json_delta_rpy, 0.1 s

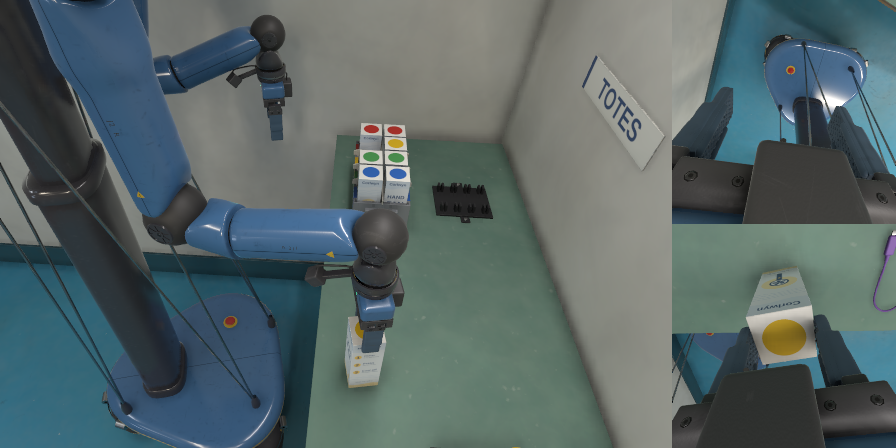R 388 -376 157, 0 0 -100, -8 -100 0, 57. L 295 215 199, 0 0 -100, 0 -100 0, 94. Base. Camera 238 -764 806, 16 69 -70, 98 -20 3

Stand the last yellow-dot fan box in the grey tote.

{"right": {"position": {"x": -0.1, "y": 0.1, "z": 0.4}, "grip": 0.57}}
